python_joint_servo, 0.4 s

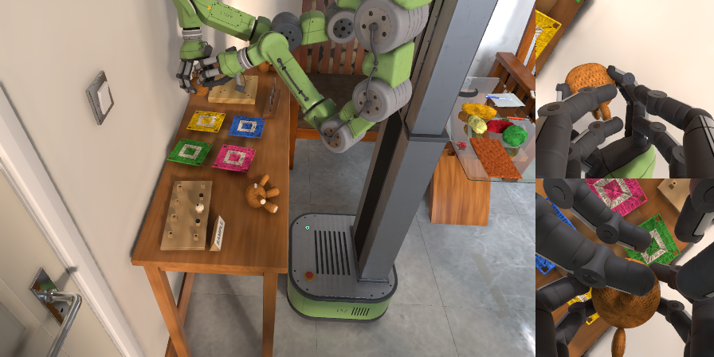R joints -2 14 53 46 136 153 78, 566 -97 991, -8 32 -95, 68 71 18, 43, tips 20 -28 145, 18 30 145, -18 32 145, -18 -30 145. L joints -43 -8 25 107 124 84 51, 544 -64 1048, 86 -13 -48, 44 66 61, 15, tips 18 15 146, 18 -15 147, -18 -9 144, -18 16 147. Torso joints 760. Base. Camera 301 984 1643, 2 -72 -70, -100 -5 2
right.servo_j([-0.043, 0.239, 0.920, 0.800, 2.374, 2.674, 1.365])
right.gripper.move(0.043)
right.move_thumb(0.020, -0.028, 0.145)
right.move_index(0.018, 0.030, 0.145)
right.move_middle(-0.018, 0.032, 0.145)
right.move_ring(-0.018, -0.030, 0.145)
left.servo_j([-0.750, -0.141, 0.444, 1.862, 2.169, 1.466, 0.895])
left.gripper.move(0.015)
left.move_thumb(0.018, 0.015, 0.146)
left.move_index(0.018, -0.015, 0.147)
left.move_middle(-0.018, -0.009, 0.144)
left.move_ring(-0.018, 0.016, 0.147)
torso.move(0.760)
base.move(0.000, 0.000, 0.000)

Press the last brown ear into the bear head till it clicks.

right.servo_j([-0.044, 0.236, 0.936, 0.796, 2.365, 2.688, 1.358])
right.gripper.move(0.028)
right.move_thumb(0.018, 0.014, 0.125)
right.move_index(0.021, -0.029, 0.107)
right.move_middle(-0.015, -0.028, 0.103)
right.move_ring(-0.015, 0.029, 0.103)
left.servo_j([-0.710, -0.132, 0.456, 1.849, 2.269, 1.497, 0.816])
left.move_middle(-0.018, -0.031, 0.150)
